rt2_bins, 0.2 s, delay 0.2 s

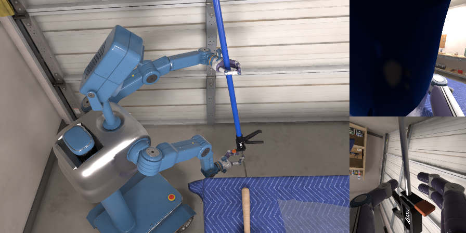R 642 -306 579, 97 -21 -12, 17 95 -26, 35, tips 0 -26 145, 12 25 146, -12 27 146. L 677 -201 1190, -5 -98 17, -100 5 1, 0, tips 0 -1 143, 12 -9 146, -12 -9 146. Camera -189 -842 2216, 36 50 -78, 74 -67 -9

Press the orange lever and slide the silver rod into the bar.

0 128 128 128 128 128 128 182 128 128 128 128 128 128 128 128 128 128 128 128 128 128 128 255 128 125 127 128 130 127 128 131 127
